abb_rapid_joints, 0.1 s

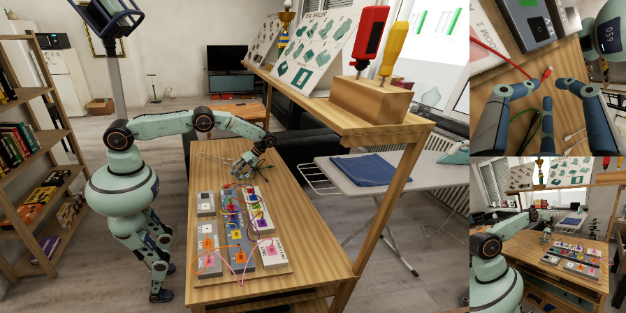R joints -1 71 42 -5 104 -127, 520 -10 901, -66 -11 -74, -51 79 34, 30, tips 0 -23 147, 20 11 147, -20 12 147. Torso joints 316. Base. Camera 358 -978 1580, 13 86 -50, 99 -15 0
MoveAbsJ [-1.4,71.5,42.1,-5.4,103.6,-127.3], vmax, fine, tool0;
g_MoveTo 30.2;
Set_thumb [0.0,-22.9,146.6];
Set_index [19.9,11.3,146.8];
Set_middle [-20.4,11.6,147.0];
Set_torso [315.7];
Set_base [0.0,0.0,0.0];

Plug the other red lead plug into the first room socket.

MoveAbsJ [-1.3,70.0,45.4,-5.2,101.2,-126.9], vmax, fine, tool0;
g_MoveTo 30.1;
Set_thumb [0.0,-23.6,147.3];
Set_index [20.6,11.8,146.7];
Set_middle [-20.3,11.5,147.1];
Set_base [0.0,-0.1,0.0];
